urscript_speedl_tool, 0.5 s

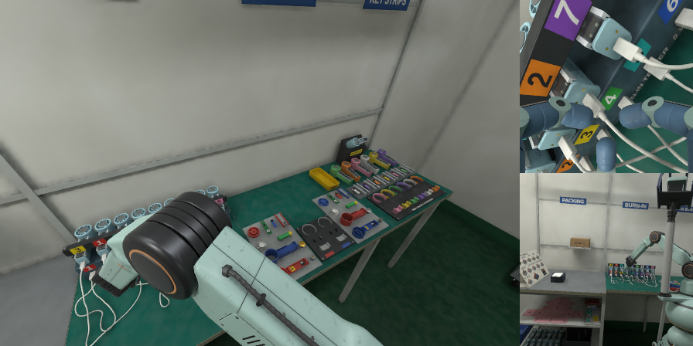R -411 636 416, -31 65 70, 31 76 -57, 26, tips 0 -21 133, 18 10 133, -18 10 132. Base. Camera 731, 0 59 81, 100 0 0

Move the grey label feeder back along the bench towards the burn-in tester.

speedl(in_tool([0.001, 0.008, -0.035, 0.03, -0.01, 0.01]), a=5)
rq_move(204)
set_thumb([0.000, 0.000, 0.000])
set_index([0.000, 0.000, 0.000])
set_middle([0.000, 0.000, 0.000])
set_base([0.000, 0.000, 0.000])
